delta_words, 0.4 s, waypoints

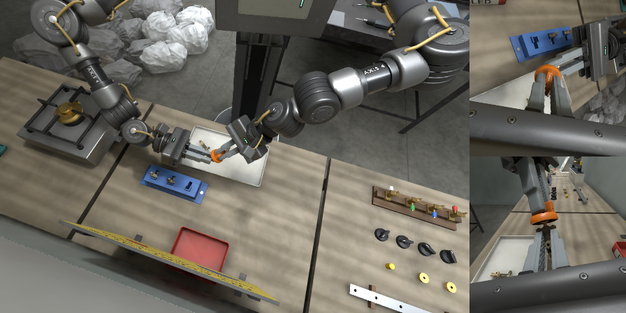R -47 590 276, 95 17 -26, -22 -21 -95, 10. L -6 556 274, -66 75 -7, -55 -42 72, 10. Base. Camera 1562, 5 90 43, 100 -5 0

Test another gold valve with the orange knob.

R up 1 tipaway 0 close 10 L down 1 tipaway 20 ccw 24 tipleft 1 close 10 B500500500
